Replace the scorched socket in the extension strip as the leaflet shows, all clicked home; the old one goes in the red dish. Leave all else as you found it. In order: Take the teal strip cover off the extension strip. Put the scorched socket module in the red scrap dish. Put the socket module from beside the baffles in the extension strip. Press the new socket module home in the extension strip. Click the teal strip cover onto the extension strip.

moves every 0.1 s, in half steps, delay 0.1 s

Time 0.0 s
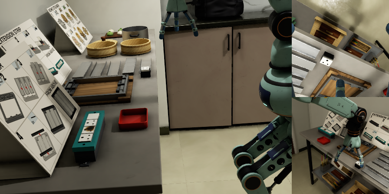C521 R530583631499600500499500400142t500418647i571541647m429541647e611490618

hold
B501501500
B504505500
B507509500
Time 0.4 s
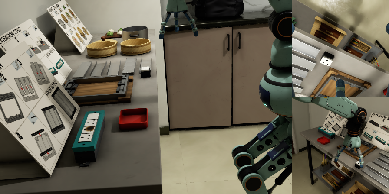C521 R530583630499600500499500400142t500418647i571541647m429541647e610490617

B511514500
B514518500
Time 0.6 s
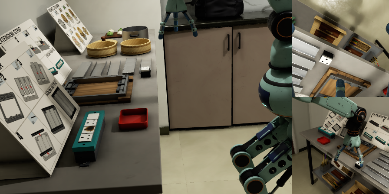C521 R528583628499600500499500400142t500418647i571541647m429541647e608490614

B517522500
B521526500
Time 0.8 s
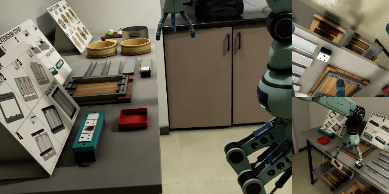C521 R525583624499600500499500400142t500418647i571541647m429541647e605490609

B523529500
B525531500
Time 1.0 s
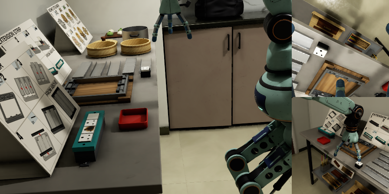C521 R520583618499600500499500400142t500418647i571541647m429541647e599490603

B527533500
B528535500
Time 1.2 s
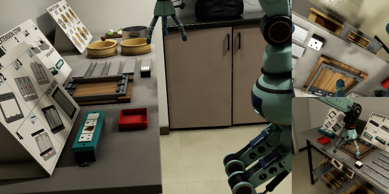C521 R514583611499600500499500400142t500418647i571541647m429541647e593490595

B528536500
B529537500
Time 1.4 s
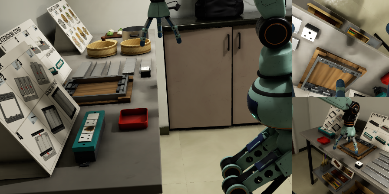C521 R508583603499600500499500400142t500418647i571541647m429541647e587490588

B529537500
B529537500
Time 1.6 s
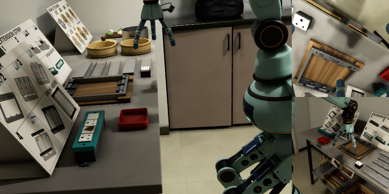C521 R501583594499600500499500400142t500418647i571541647m429541647e580490579

B528535500
B526532500
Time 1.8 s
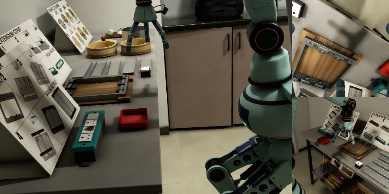C521 R494583586499600500499500400142t500418647i571541647m429541647e574490571

B524530500
B522528500
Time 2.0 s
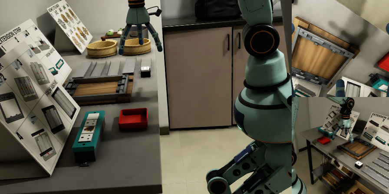C521 R489583579499600500499500400142t500418647i571541647m429541647e568490565

B520525500
B517521500
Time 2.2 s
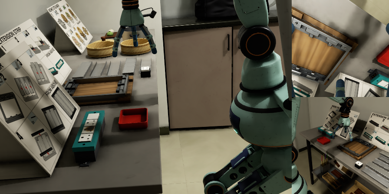C521 R484583573499600500499500400142t500418647i571541647m429541647e564490559

B513517500
B510513500
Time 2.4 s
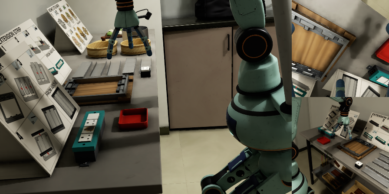C521 R480583569499600500499500400142t500418647i571541647m429541647e561490555

B507509500
hold
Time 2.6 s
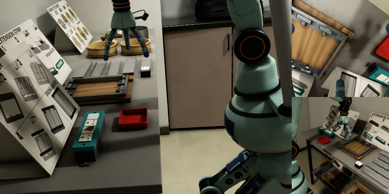C521 R478583566499600500499500400142t500418647i571541647m429541647e559490553

hold
hold
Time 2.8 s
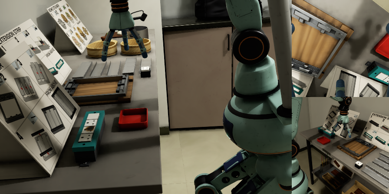C521 R478583565499600500499500400142t500418647i571541647m429541647e559490553

hold
hold
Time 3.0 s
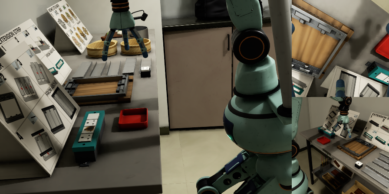C521 R478583566499600500499500400142t500418647i571541647m429541647e559490553

R491504475500510500500t500508500i493496500m507496500
R484506449500520500500t500512500i490494500m510494500
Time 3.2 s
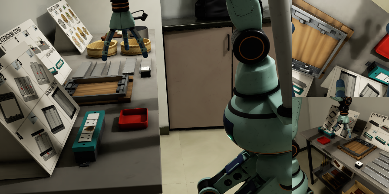C521 R478583565499600500498500400142t500418647i571541647m429541647e558490553

R474510425500532500500t500511500i490495500m510495500
R468512411500542500500t500508499i491495499m509495499
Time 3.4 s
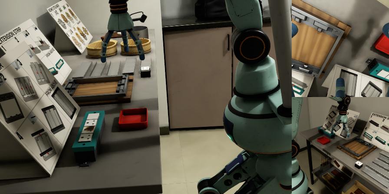C521 R476584558499600501489500401129t500428647i563536647m437536647e556491552

R467514404500548500500t500506500i491495500m509495500
R466514401500554500500t500505500i491494500m509494500
